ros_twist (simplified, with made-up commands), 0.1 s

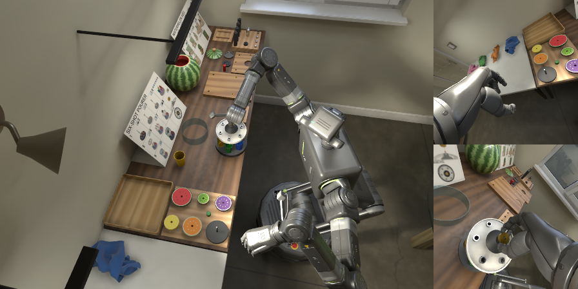R 418 -269 187, 0 0 -100, -14 -99 0, 25, tips 16 27 124, 24 67 125, 6 67 125, -10 43 57, -22 41 51. L 435 350 319, 0 0 -100, -100 0 0, 33, tips 15 -13 125, 15 -80 126, 6 -43 74, -10 -41 66, -22 -39 59. Base. Camera 567 596 1314, -5 -55 -83, -99 13 -3

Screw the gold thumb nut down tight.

right_twist: {linear: {x: 0.004, y: 0.003, z: 0.001}, angular: {x: 0.03, y: 0.03, z: 1.40}}
right_gripper: {position: 0.028}
right_thumb: {thumb_x: -0.001, thumb_y: -0.010, thumb_z: 0.000}
right_index: {index_x: 0.003, index_y: 0.020, index_z: 0.000}
right_middle: {middle_x: 0.000, middle_y: 0.019, middle_z: 0.001}
right_ring: {ring_x: 0.000, ring_y: 0.000, ring_z: 0.000}
right_little: {little_x: 0.000, little_y: 0.000, little_z: 0.000}
left_twist: {linear: {x: 0.000, y: 0.000, z: 0.000}, angular: {x: 0.00, y: 0.00, z: 0.00}}
left_gripper: {position: 0.034}
left_thumb: {thumb_x: 0.000, thumb_y: 0.000, thumb_z: 0.000}
left_index: {index_x: 0.000, index_y: 0.000, index_z: 0.000}
left_middle: {middle_x: 0.000, middle_y: 0.000, middle_z: 0.000}
left_ring: {ring_x: 0.000, ring_y: 0.000, ring_z: 0.000}
left_little: {little_x: 0.000, little_y: 0.000, little_z: 0.000}
cmd_vel: {linear: {x: 0.000, y: 0.000}, angular: {z: 0.00}}
